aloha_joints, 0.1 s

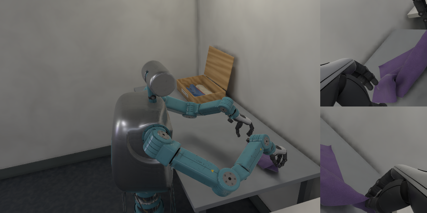R joints 66 27 -55 84 33 -65 36, 663 -147 86, 13 3 -99, 97 18 14, 0, tips 14 42 124, 22 50 125, 2 46 125. L joints 63 19 -49 98 25 -93 48, 588 98 117, 0 0 -100, -100 3 0, 40, tips 15 -19 124, 22 -74 125, 4 -74 125. Torso joints 261. Base. Camera 46 -1121 963, 6 89 -44, 99 -11 -8
[1.096, 0.328, -0.850, 1.705, 0.436, -1.629, 0.830, 0.42, 0.015, -0.019, 0.124, 0.022, -0.074, 0.125, 0.004, -0.074, 0.125, 1.159, 0.479, -0.967, 1.460, 0.581, -1.131, 0.634, 0.00, 0.014, 0.042, 0.124, 0.022, 0.050, 0.125, 0.002, 0.046, 0.125, 0.261, 0.000, 0.000, 0.000]

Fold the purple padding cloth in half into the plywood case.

[1.071, 0.389, -0.820, 1.754, 0.455, -1.639, 0.820, 0.42, 0.014, -0.018, 0.124, 0.022, -0.074, 0.125, 0.004, -0.074, 0.126, 1.172, 0.416, -0.981, 1.430, 0.557, -1.140, 0.641, 0.00, 0.019, 0.070, 0.110, 0.020, 0.033, 0.117, 0.005, 0.037, 0.120, 0.261, 0.003, -0.012, -0.019]
